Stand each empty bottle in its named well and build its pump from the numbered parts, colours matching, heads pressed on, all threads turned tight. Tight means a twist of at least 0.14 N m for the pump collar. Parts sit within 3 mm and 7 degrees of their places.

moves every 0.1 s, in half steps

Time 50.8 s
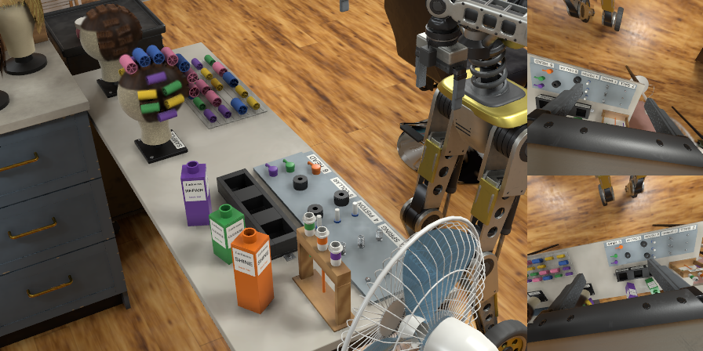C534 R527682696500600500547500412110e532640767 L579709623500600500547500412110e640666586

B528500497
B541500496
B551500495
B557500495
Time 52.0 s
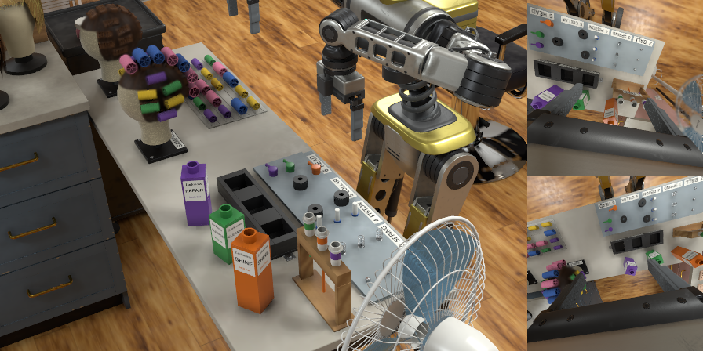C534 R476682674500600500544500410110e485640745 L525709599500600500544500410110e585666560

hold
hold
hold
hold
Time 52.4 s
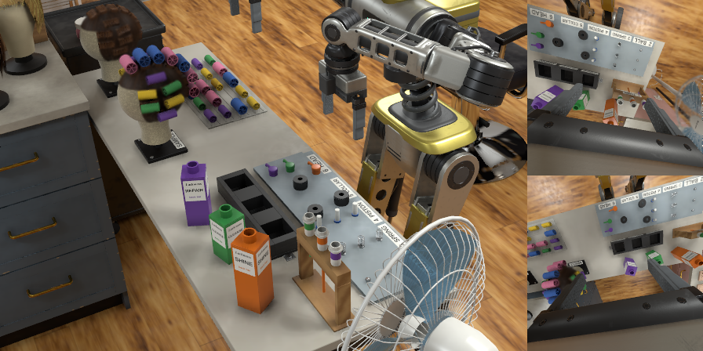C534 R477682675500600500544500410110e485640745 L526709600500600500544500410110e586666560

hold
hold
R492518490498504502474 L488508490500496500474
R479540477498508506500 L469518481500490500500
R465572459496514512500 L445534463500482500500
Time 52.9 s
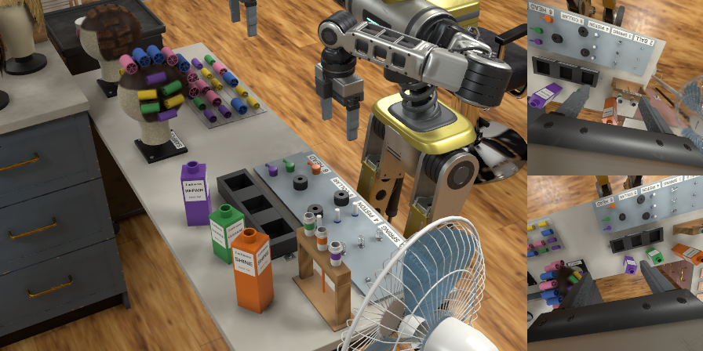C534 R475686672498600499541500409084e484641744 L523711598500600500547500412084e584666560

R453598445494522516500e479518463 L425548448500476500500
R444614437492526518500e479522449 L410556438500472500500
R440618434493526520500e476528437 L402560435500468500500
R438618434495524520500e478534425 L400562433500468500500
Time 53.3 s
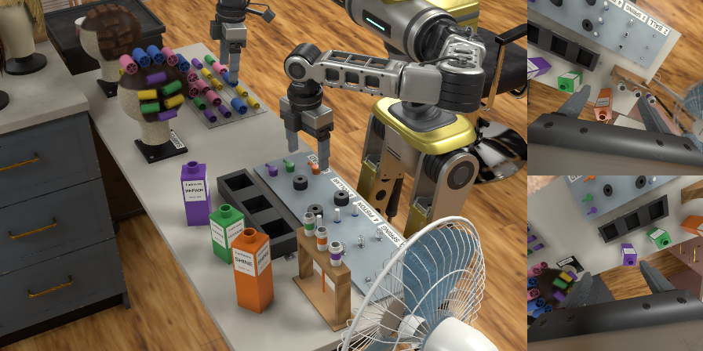C534 R465706661487599496527500404084e479647733 L508721587501600500562500421084e573669561

R440620436497524520500e482540416 L402562433498468502500
R440622440497524520500e484550412 L404564433498468502500
R443620446497522520500e488556416 L406564436500468502500
R447614459498516514500 L421558448498474502500
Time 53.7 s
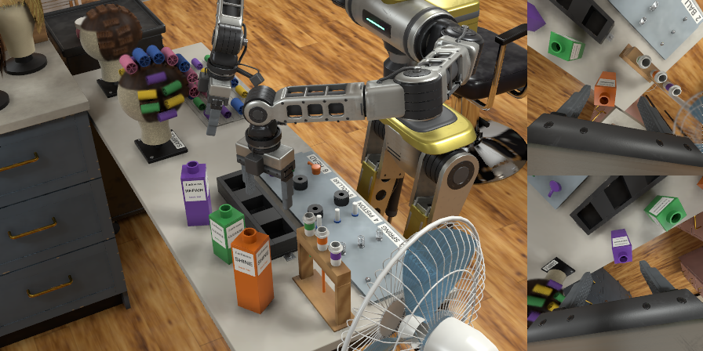C534 R452732648472596498509501400084e475657714 L487734572501600501579500438084e556675566

R455602471498512510500 L441550462498480502500
R468574485 L465536477
R482544494498502504500 L484524488500496502500
R490520498 L494514496
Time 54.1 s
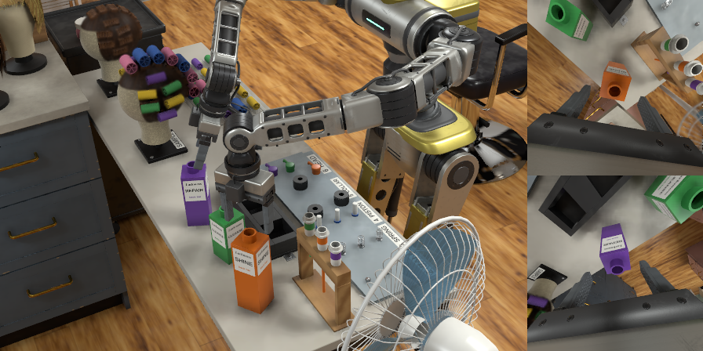C534 R444753642466594500501500400084e474668706 L476745565500600500586500449084e547681571

R496508500 L498508500
hold
Re496508504
hold
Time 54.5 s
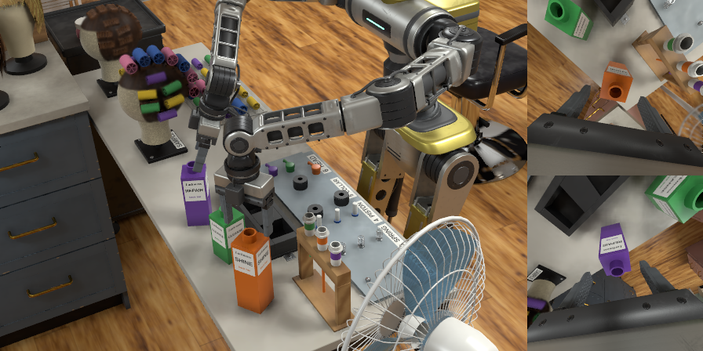C534 R443754642466594499502500400084e473669706 L475746565500600500586500449084e547681571

hold
R494516498
R486536496
R480556497
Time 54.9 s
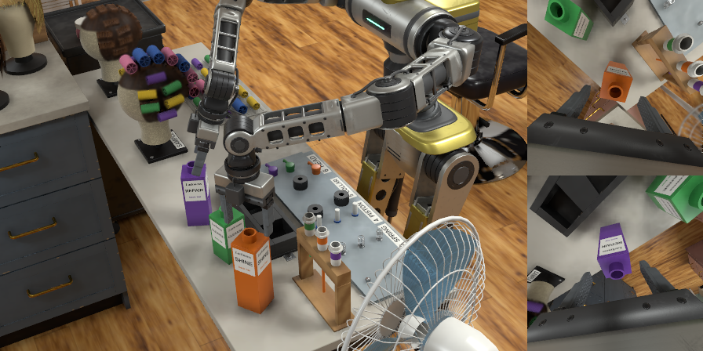C534 R442756642466594499501500400084e473673705 L476745565500600500586500449084e547681571

R476564497e494560490
R480558499e494560494
R484542502e498538496
R490522500
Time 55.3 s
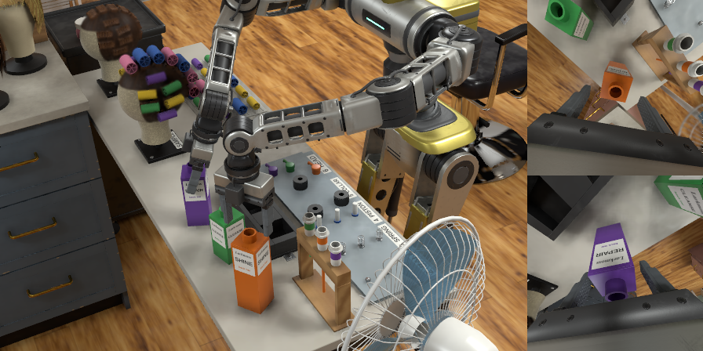C534 R437769642466594500501500400084e472683704 L475745565500600500586500449084e547681571

R496510500500500500471
hold
hold
hold
R502498498
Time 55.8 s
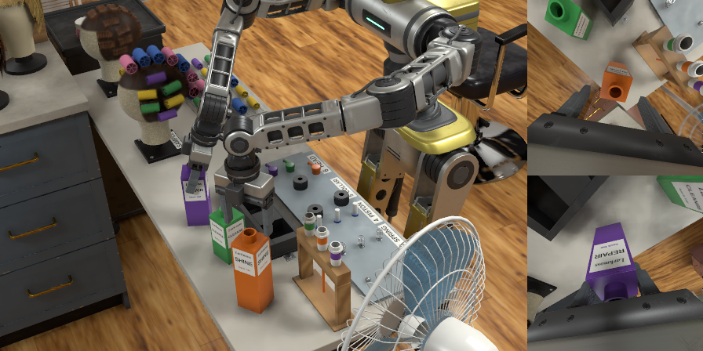C534 R437771642466594500501500400058e472684703 L475746565500600500586500449084e547681571

R502482498500500500497
R504464500
R518446500500494500500
R542440497500486500500
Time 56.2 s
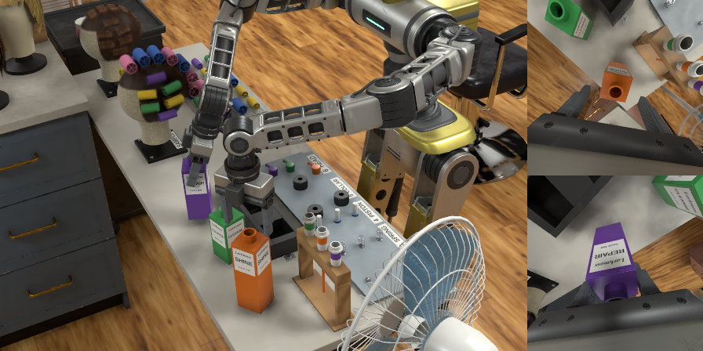C534 R439764642466594499503500400058e472680705 L475746565500600500586500449084e547681571

R576446492500474500500
R608458489500464500500
R618472489502460500500
R612484489502462498500
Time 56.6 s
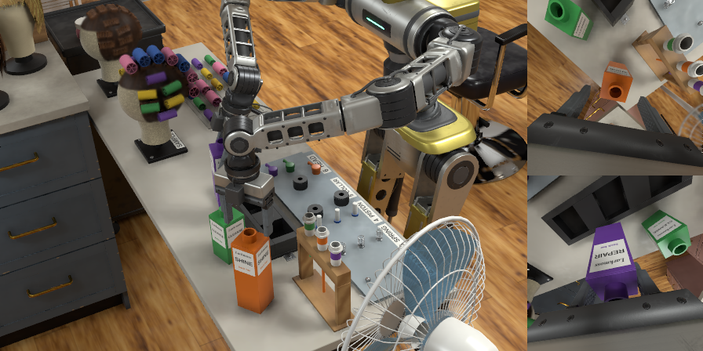C534 R459754640466594491527500404058e473669708 L475745565500600500586500449084e547681571

R586498492500470498500
R558508494500480498500e506494490
R530512497500488500500e506498488
R512514498
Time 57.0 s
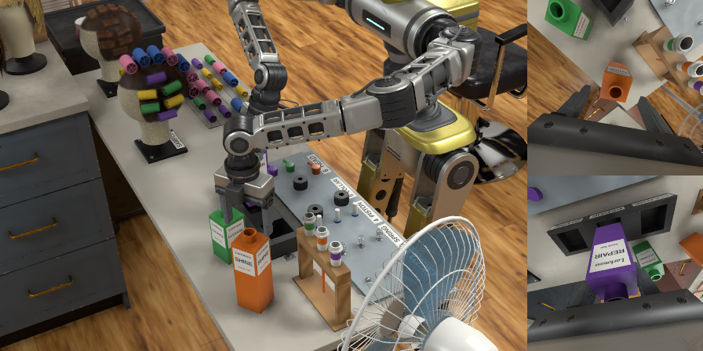C534 R473755638469594485543500410058e474667707 L475746565500600500586500449084e547681571

R502512500
hold
R500502500
hold
hold
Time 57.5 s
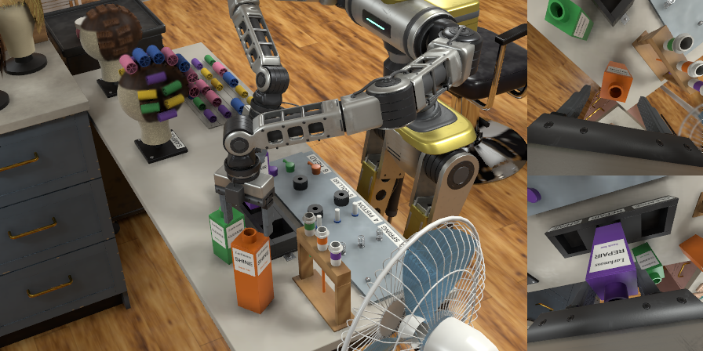C534 R474757638469594485544500410058e474668706 L475745565500600500586500449084e547681571

hold
R500506500
R500512500
R500516500
R500516500
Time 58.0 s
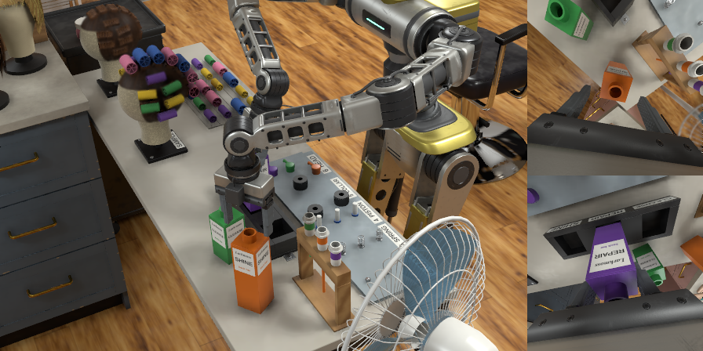C534 R474759638469594485543500410058e474669705 L475746565500600500586500449084e547681571

R500514500
R500510500
hold
hold
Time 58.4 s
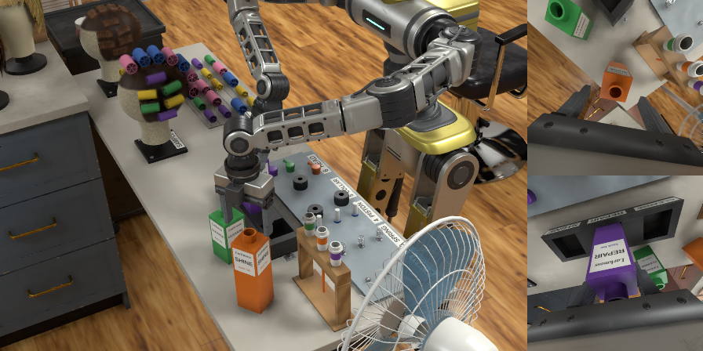C534 R474761638469594485544500410058e474671705 L475746565500600500586500449084e547681571

hold
R500520500 L500518500
R500538500 L500538500
R500538500 L500560498498500498500
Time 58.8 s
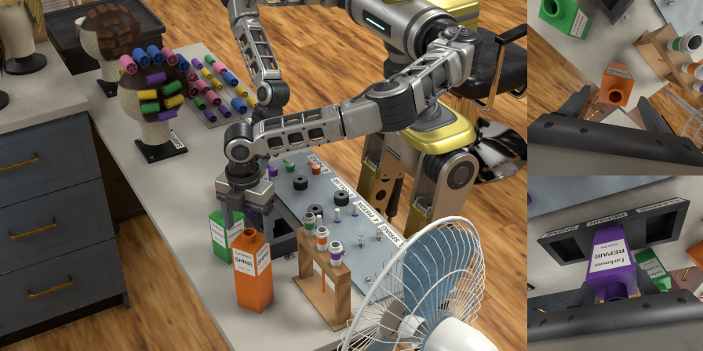C534 R473766638469594485543500410058e473673704 L475751565500600500586500449084e547683571

R500528500500498500518 L500568498
R502514500 L502560500
L500544500
R502496500 L500526502
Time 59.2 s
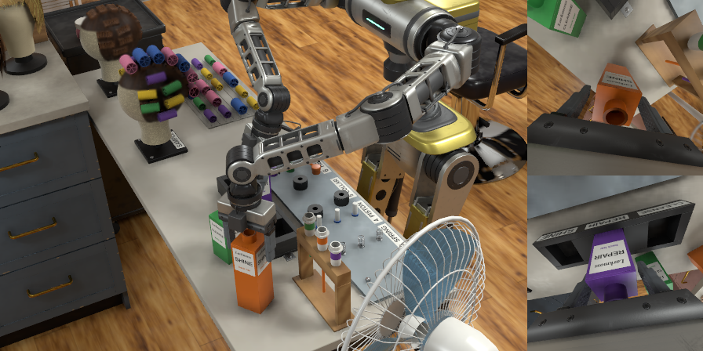C534 R474769638469594485544500410076e473676703 L476763565500600499586499449084e545689572

R502492502 L500512502500500500471
R506476504
R514456508
R522436511
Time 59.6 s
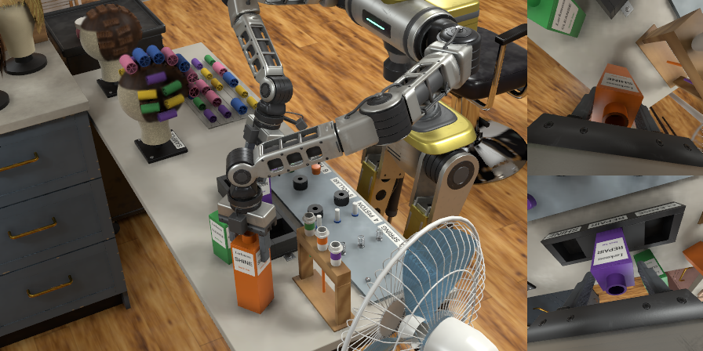C534 R476762639469594485544500410076e473672704 L476764565500600499586499449058e545690572

R530430517502500498500 L500496500
R555450531504494490500e505456524 L500476500500500500497
R583476548510486484474 L498450502500500500506
R608498565513480478500 L494412518500502500500e506450498
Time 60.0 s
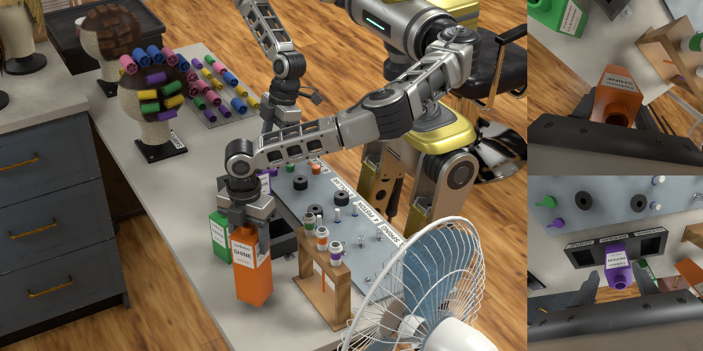C534 R487753646476596487549500413058e474663709 L475759565500600499586499449058e545688572

R622516577517478474500 L491388542500506500500e502438502
R624526579519478473500 L482390575500512500500e494444512
R614532571517478476500 L475410605500518500500e477452527
R577534550514484482500 L469426621500522500500
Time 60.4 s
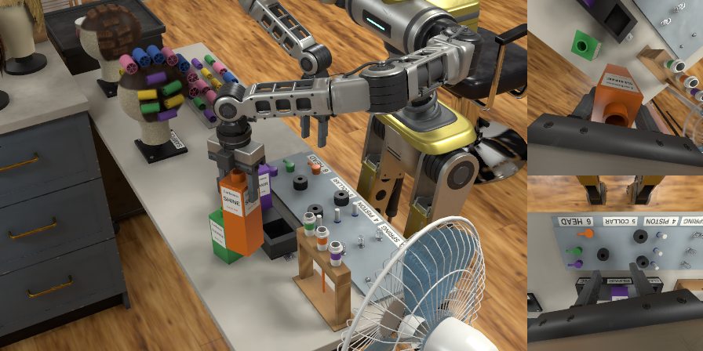C534 R515758663497600498564500423050e473666709 L471734584500600499580500440058e543675575

R541530527508492490500 L469434629502522500500
R516520512 L467436629502522500500
L469438629500522500500
R500500500 L469442631500522500500
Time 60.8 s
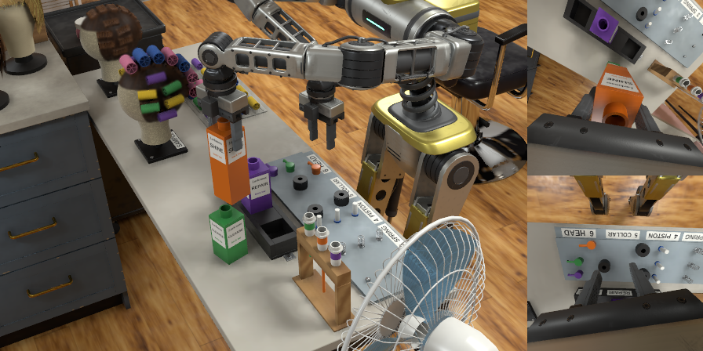C534 R519762666500600500565500424050e473669707 L464720612500600499569499427058e534668587

L472450635500522500500
L478468639500524500500
L486490640500524500500e462492587
L500528632500522500500e470504573
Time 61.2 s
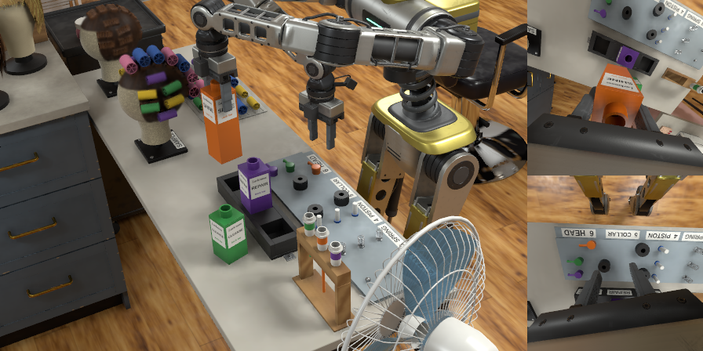C534 R519761666500600500565500424050e473669707 L460715642500600499555499416058e524665606

L511566620500520500500
L517598600502516500500
L516614578502512502500
L513608550502508500500
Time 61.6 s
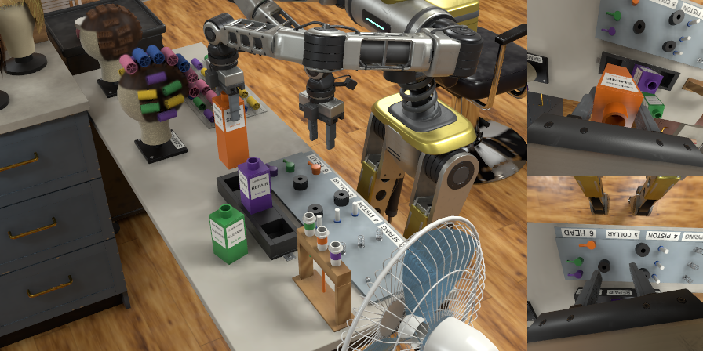C534 R519761666500600500565500424050e473669707 L464737662500600499545500411058e519673616

L509590526500504500500
L502560508
L500534502
L500516498
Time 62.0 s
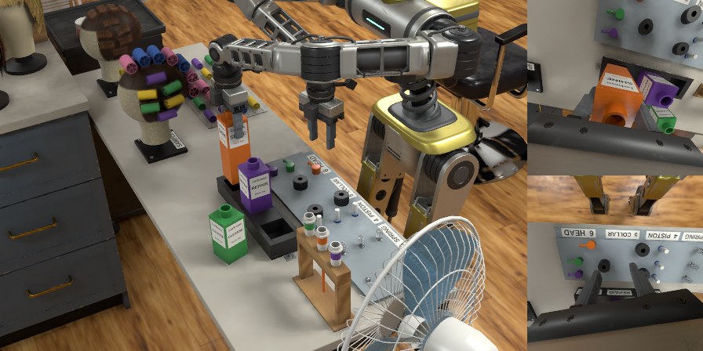C534 R519761666500600500565500424050e473669707 L464749665500600499544499410058e517681618

L500508498
hold
L500500500
hold
L500500500
L500502500
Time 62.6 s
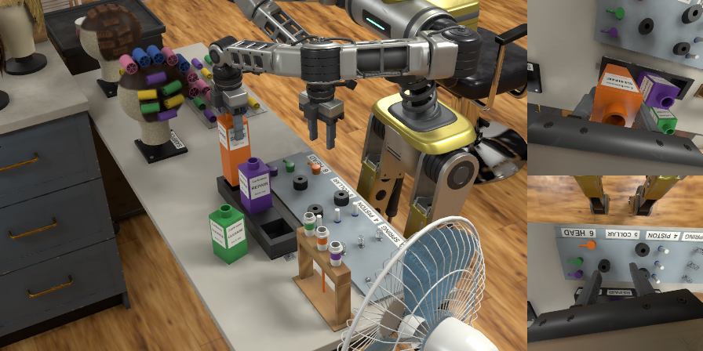C534 R519761666500600500565500424050e473669707 L464750664500600499544499410058e517681617

L500512500502502500500
L502520500502504500500
L502520498
L500516498
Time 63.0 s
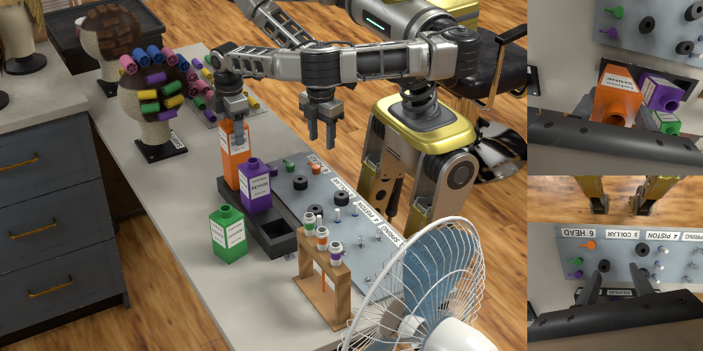C534 R519761666500600500565500424050e473669707 L464753664500600500543500410058e517683617

hold
hold
hold
hold
L500520502
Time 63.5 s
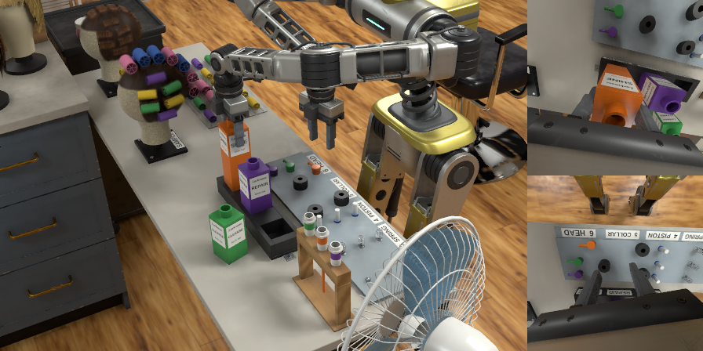C534 R519761666500600500565500424050e473669707 L464754664500600500543500410058e517684617

L500538502
L500538500
L500528498500500500518
L500514500
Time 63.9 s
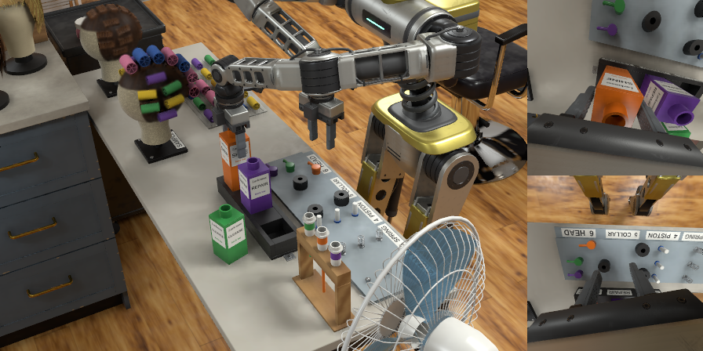C534 R519761666500600500565500424050e473669707 L464762664500600500543500410076e517688618

hold
L500496500
L500492500
L500476500
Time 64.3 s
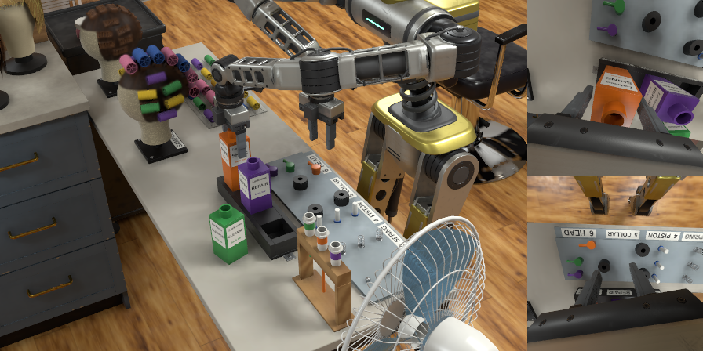C534 R519761666500600500565500424050e473669707 L464761664500600500543500410076e517688618

L500458500
L500434498
L502420494
L515428470
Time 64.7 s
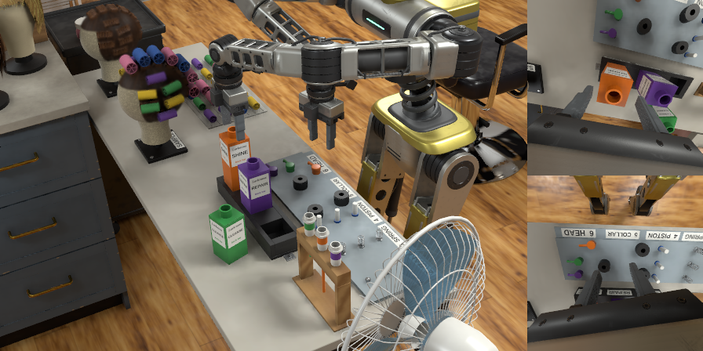C534 R519761666500600500565500424050e473669707 L464748664500600500543500410076e517681616

L530446439e524452433
L543464405e539460405
R500498498500500500534 L555478384500500500460
R492486488498500504500 L561490378500500500460
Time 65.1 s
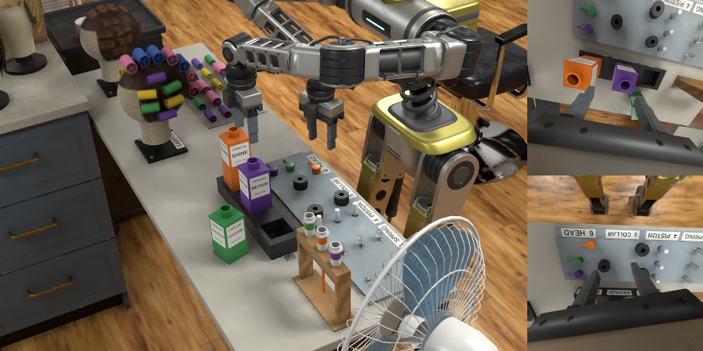C534 R518761665500600500565500424071e473669707 L475739642499600500543501410055e526673597

R477474475492500508500 L561494376500500498464
R451464447484500518500 L561500374
R424458420477500529500 L561504374
R407456400471500535500e516468490 L559506374e590500424
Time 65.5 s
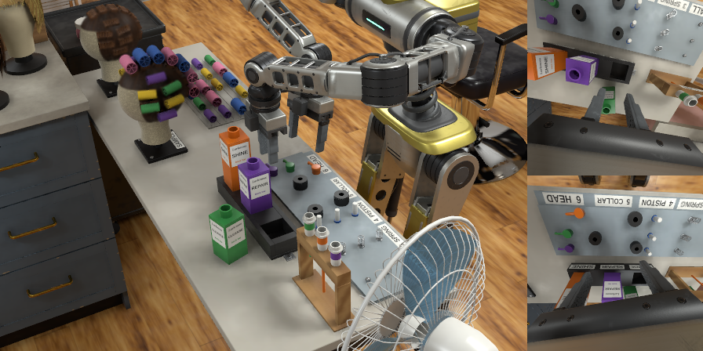C534 R506753652483598486565500424084e475664708 L488739615500600501543501410034e544672575

R399462395467500537500e516476482 L559504374498498500500e596500435
R397474393467500537500 L559506376e599508443
R397488391471500535500 L561508376e599514453
R399514397475500529500 L559510376e595516463
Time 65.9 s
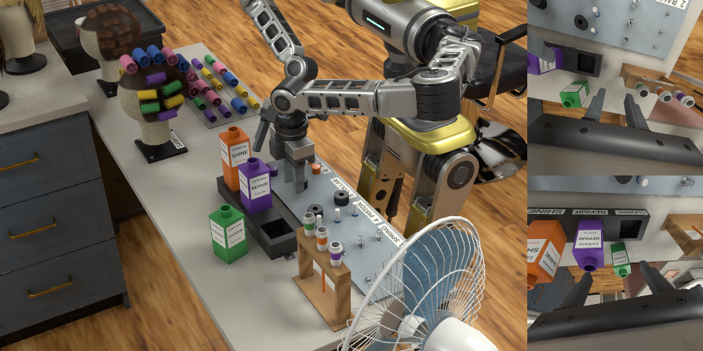C534 R483748628459584465565500424084e477662702 L501740587499600500543500410034e565674562

R403538405481498523500 L557510380e585518474
R418556422486498514500 L551514395e574516482
R436562442492500508500 L542516413
R461550465496500504500 L527516445
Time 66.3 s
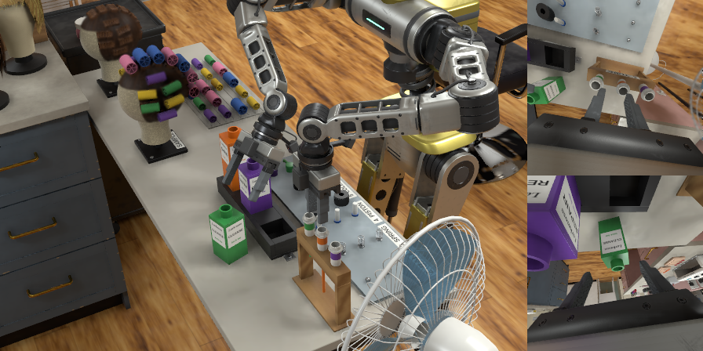C534 R467759613451577459565500424084e478675694 L512743566500600500543500410034e582677558

R479532481 L513516474
R492518492 L504512492
R496510498 L500508498
L500504500
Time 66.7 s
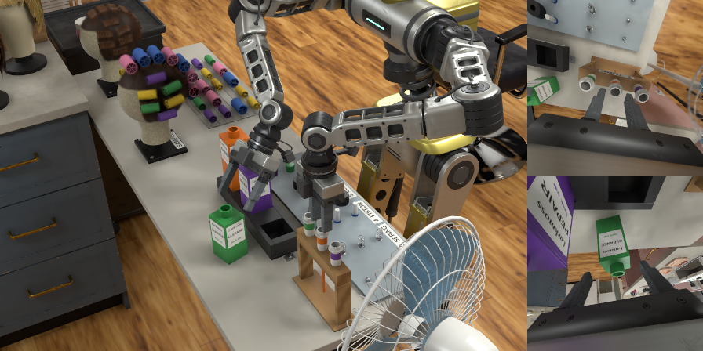C534 R465763611452577458565500424084e479679692 L513745564500600500543500410034e584679558

R500502500
hold
hold
R494514490
R486528482
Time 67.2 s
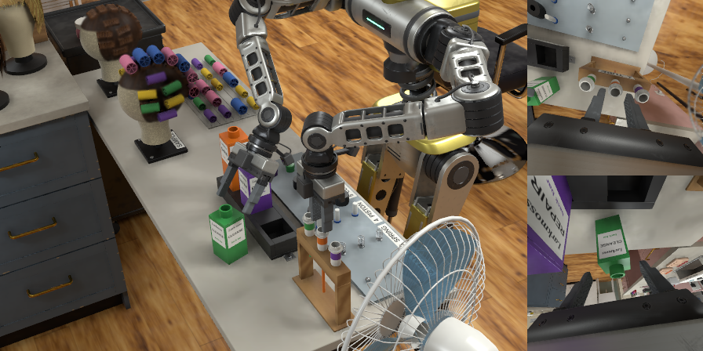C534 R464765610452577458565500424084e479680691 L513745564500600500543500410034e584679558

R475544473500502500500e506556486
R467552469e510570486
R471548475e512560488
R480534483e510544494
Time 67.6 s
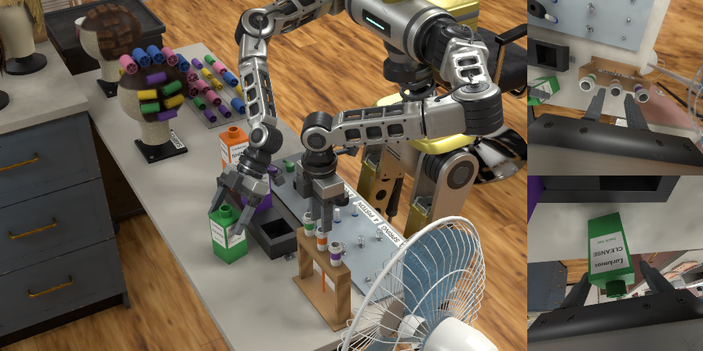C534 R458774604451577459565500424084e481693688 L512745564500600500543500410034e584679558

R488520490e504534500
R494508494500500502471e502518504
hold
hold
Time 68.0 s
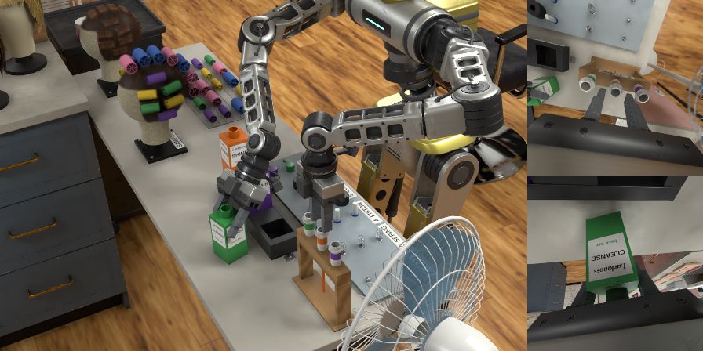C534 R457777603451577459565500424058e482698688 L513746564500600500543500410034e584679558

R500500500
R500496500
R500480500500500500497
R502460502
R524442509500506500500
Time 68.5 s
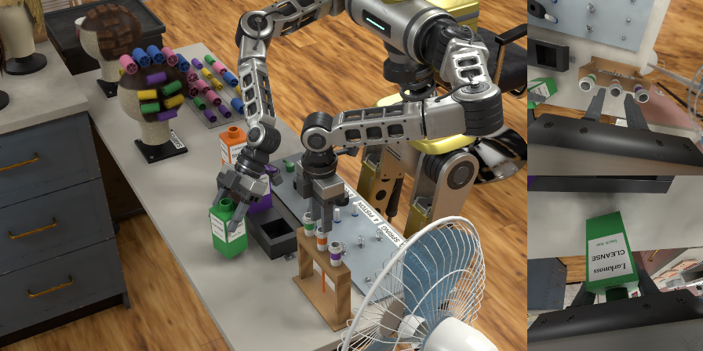C534 R457771603450576459564501423058e481695688 L512746564500600500543500410034e584679558

R551432519500514500500
R585442528500524500500
R605460535500530500500
R597482531500526500500
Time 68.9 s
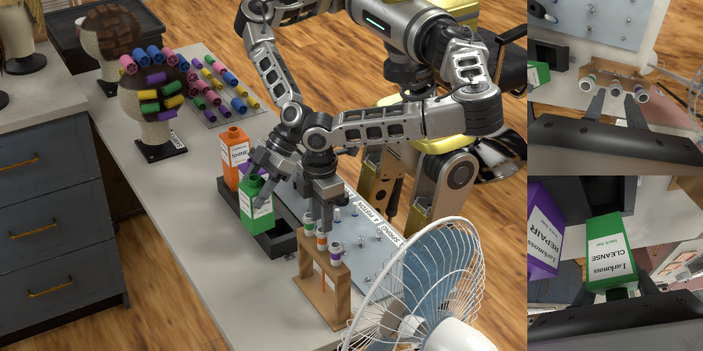C534 R476760610444576468550500413058e481685687 L513746564500600500543500410034e584679558

R571498524500520500500
R540510515
R518516506500504500500
R504514502
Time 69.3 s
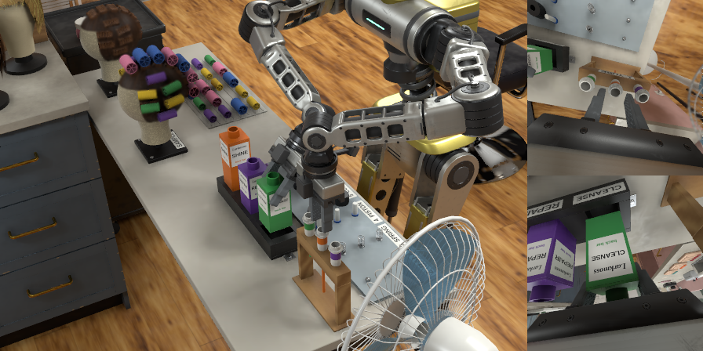C534 R483762612442576472544500410058e484686684 L513746564500600500543500410034e583679558

R500508500
hold
hold
R502500500
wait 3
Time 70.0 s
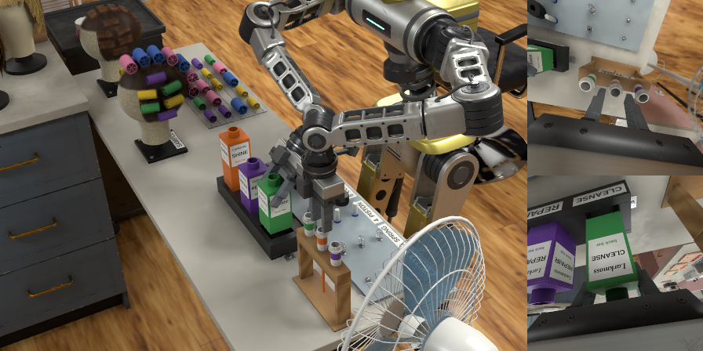C534 R484763612442576472544500410058e484687683 L513746564500600500543500410034e584679558

R500512500
R500522498
R500522498
R500514500
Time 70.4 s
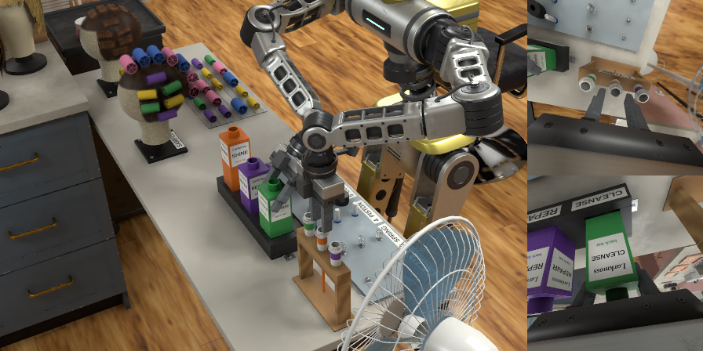C534 R484766612442576472544500410058e485689683 L513746564500600500543500410034e584679558

R500508502500500500506
hold
hold
hold
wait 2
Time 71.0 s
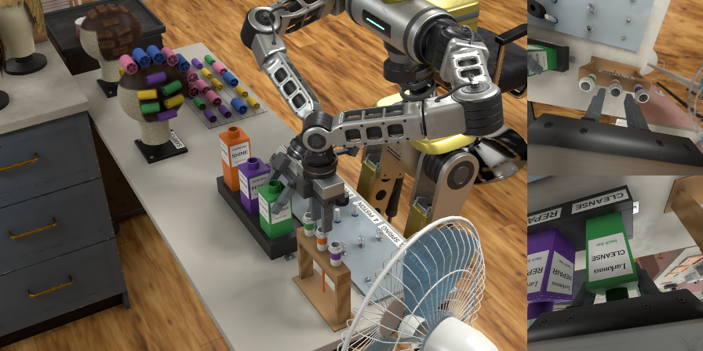C534 R484767612442576472544500410058e485690683 L513746564500600500543500410034e584679558

R500520500 L500514500502500500500
R500538500 L500526500
R500538498 L500526498
R500528500500500500518 L500514498500500500483
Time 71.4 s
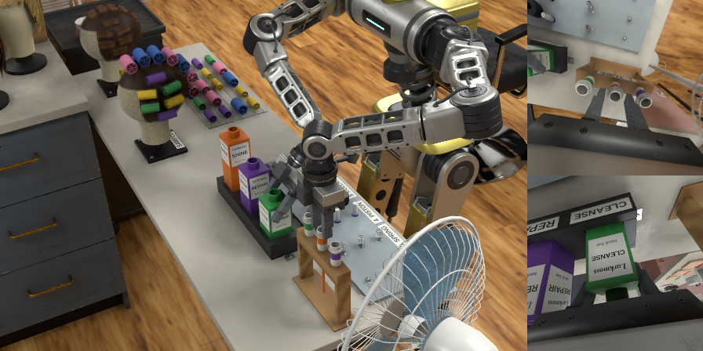C534 R484774612442576472544500410058e486694682 L513750564500600501543501410034e583680558

R502514500 L500506500
hold
R502498502
R504494502 L500498500
